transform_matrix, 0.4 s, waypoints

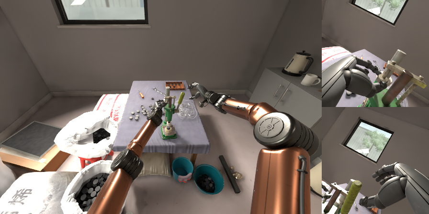R 733 -187 464, 55 53 -64, 72 9 69, 50, tips 12 8 105, 18 71 105, 3 71 105, -10 72 102. L 823 -45 327, 65 -72 -23, -74 -67 1, 7, tips 14 -26 104, 19 -52 104, 6 -37 53, -8 -35 48. Camera 65 -1 881, 79 -2 -61, -2 -100 0
right matrix: -0.420 0.718 0.555 0.733 0.845 0.086 0.528 -0.187 0.332 0.690 -0.643 0.464; gripper: 0.050; thumb: 0.012 0.008 0.105; index: 0.018 0.071 0.105; middle: 0.003 0.071 0.105; ring: -0.010 0.072 0.102
left matrix: 0.162 -0.742 0.650 0.823 -0.163 -0.670 -0.724 -0.045 0.973 0.012 -0.230 0.327; gripper: 0.007; thumb: 0.014 -0.026 0.104; index: 0.019 -0.052 0.104; middle: 0.006 -0.037 0.053; ring: -0.008 -0.035 0.048

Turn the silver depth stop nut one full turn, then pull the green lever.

right matrix: -0.419 0.720 0.554 0.734 0.845 0.085 0.529 -0.189 0.333 0.689 -0.644 0.463; gripper: 0.051; ring: -0.010 0.071 0.102
left matrix: 0.144 -0.789 0.598 0.824 -0.180 -0.615 -0.768 -0.049 0.973 0.004 -0.230 0.328; gripper: 0.009; thumb: 0.013 -0.023 0.104; index: 0.015 -0.055 0.104; middle: 0.006 -0.037 0.054; ring: -0.008 -0.034 0.048
